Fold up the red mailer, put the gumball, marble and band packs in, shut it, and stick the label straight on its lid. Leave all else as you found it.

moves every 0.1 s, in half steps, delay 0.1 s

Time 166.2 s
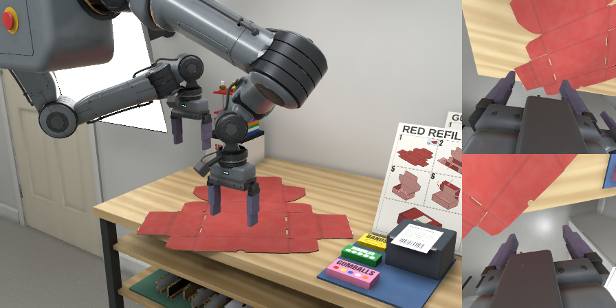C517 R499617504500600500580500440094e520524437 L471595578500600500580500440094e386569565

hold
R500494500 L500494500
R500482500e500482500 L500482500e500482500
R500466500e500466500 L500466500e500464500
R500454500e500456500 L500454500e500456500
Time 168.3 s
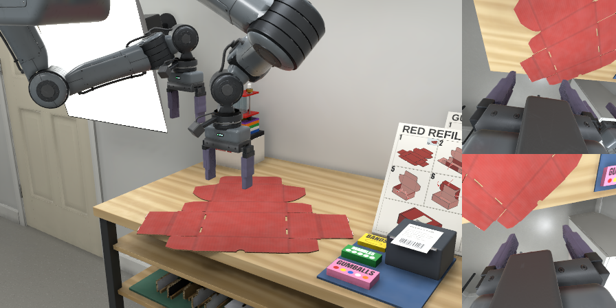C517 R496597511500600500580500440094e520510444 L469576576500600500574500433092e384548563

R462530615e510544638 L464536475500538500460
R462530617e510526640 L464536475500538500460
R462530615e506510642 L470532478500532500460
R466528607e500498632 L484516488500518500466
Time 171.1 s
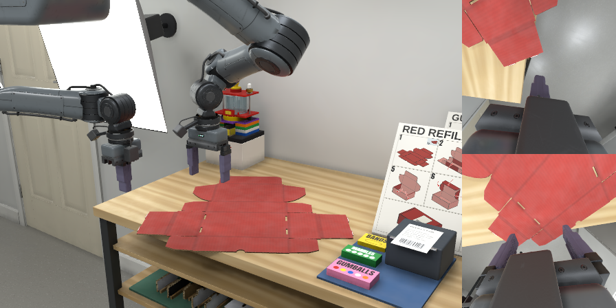C517 R484608550500600500580500440094e523520491 L428616549500600500440500420000e341551554

L500500498
hold
R498500502
R494500510502498500500
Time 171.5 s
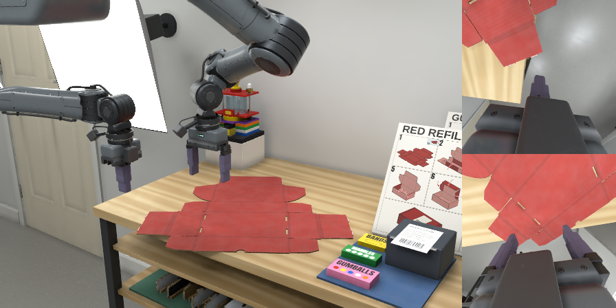C517 R484608550500600500580500440094e523520491 L428616549500600500440500420000e341551555

R486500526508494502500
R477498546514492502500e486518502
R469496563520490502500e478526504
R461494579524488502500e472530506
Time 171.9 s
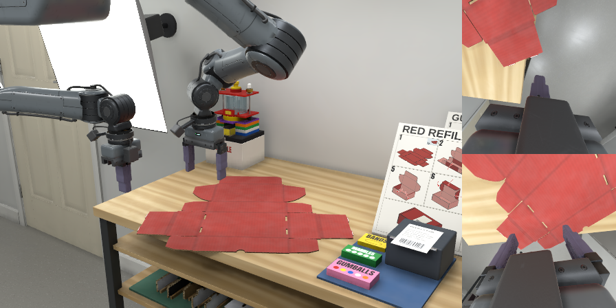C517 R480608558499600508582505444094e521521492 L428616549500600500440500420000e341551554

R459488593528488500500e466534509
R462482603530488498500e460538507
R464476607530490496500e452542505
R472472604530494492500e446546503
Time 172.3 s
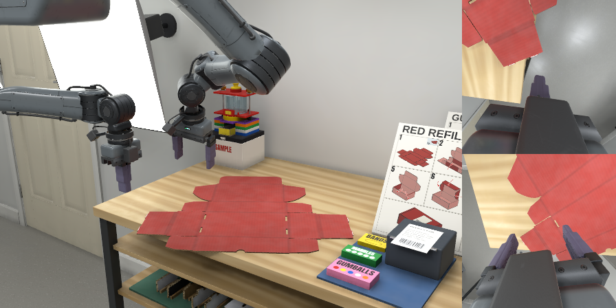C517 R472606575498597525587514452094e514529494 L428616549500600500440500420000e341551554

R484470596526498490500e442546499
R497472584520502488500e436546497
R511478568514508486500e430544495
R521488548506510486500e428542491
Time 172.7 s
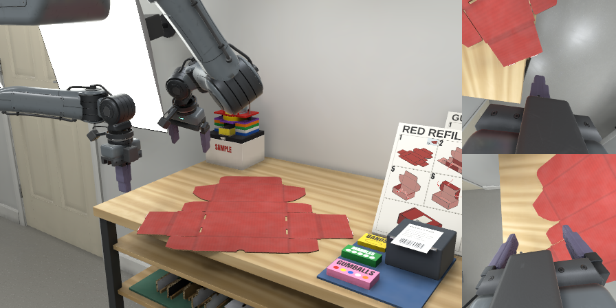C517 R469599598506590543589515457094e500539495 L428616549500600500440500420000e341551554

R528500524496512488500e426536491
R532510501488514492500e426532489
R532524479480514496500e428526487
R525534460476512500500e430522487
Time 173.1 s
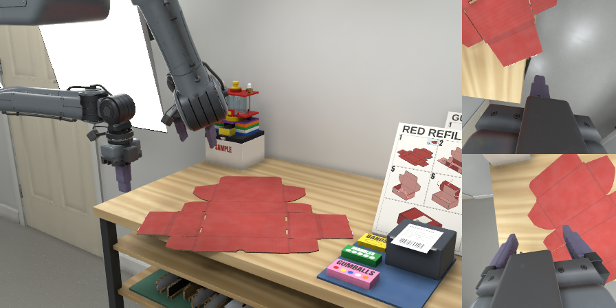C517 R475600602515592537585507448094e483547494 L428616549500600500440500420000e341551554

R517540446472510506500e434518485
R507544438472508510500e440514487
R499542438472506512500e446510489
R493538438474504512500e452506491
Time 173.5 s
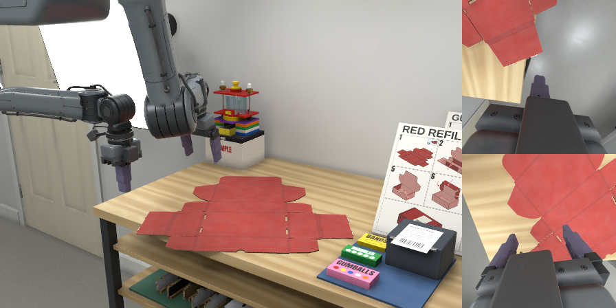C517 R478608592512597519582501442094e468551491 L428616549500600500440500420000e341551554

R489532444480504512500
R487526454484504512500
R489518468488502508500
R494510484494500504500
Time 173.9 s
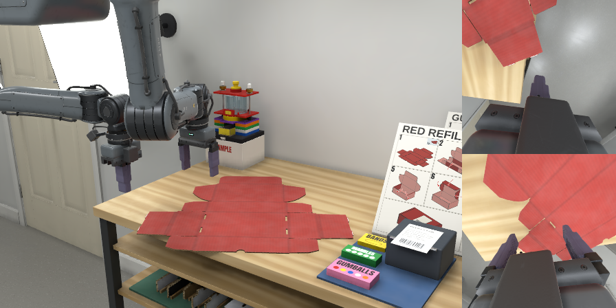C517 R476615580502600503580500440094e459552489 L428616549500600500440500420000e341551554

R498504494498500502500
hold
hold
hold
B500495504
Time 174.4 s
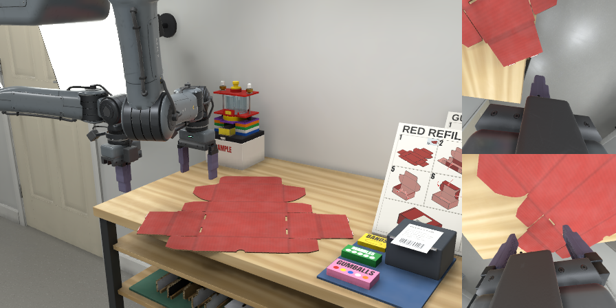C517 R475616577500600500580500440094e458552489 L428616549500600500440500420000e341551554

B499487510
B498477517
B498467524
B497458531
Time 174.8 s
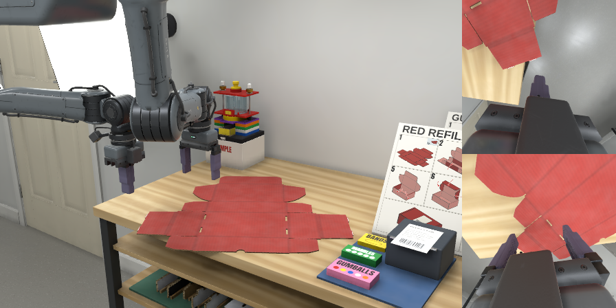C517 R477616576500600500582500443094e462552487 L431616545500600500443500418000e343551549

B497451537
B497445541
B497440545
B497436548
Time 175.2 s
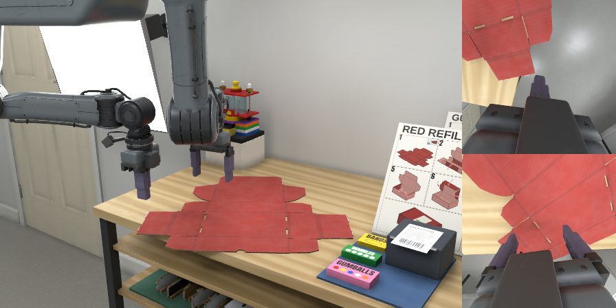C517 R486616570500600500588500453094e480552480 L445616534500600500453500412000e356551530

B498434550
B498432551
B497432551
B497434550
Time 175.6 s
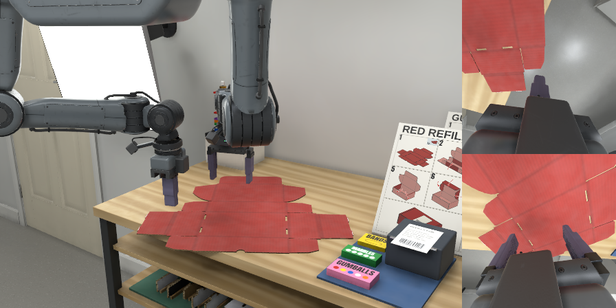C517 R500616565500600500594500467094e507552475 L464616523500600500467500405000e376551505

B497437547
B498441544
B498447540
B498453536
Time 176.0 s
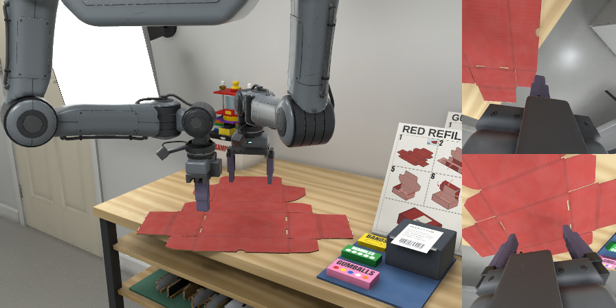C517 R513616561500600500598500480094e533552474 L483616515500600500481500402000e399551484

B497461530
B498469523
B498478516
B499488510
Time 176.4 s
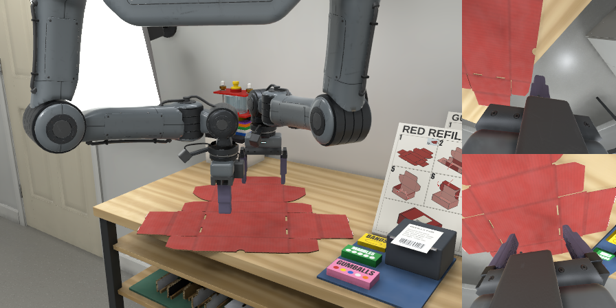C517 R520616560500600500599500489094e550552475 L495616511500600500489500401000e415551473

hold
hold
hold
hold
